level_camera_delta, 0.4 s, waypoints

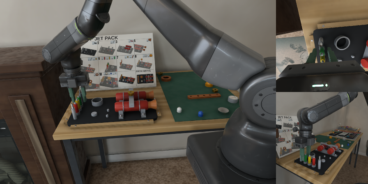R -279 378 697, 0 100 0, 100 0 6, 37. Camera 1229, -2 45 89, 100 4 0

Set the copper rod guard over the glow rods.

R532454502500495500501
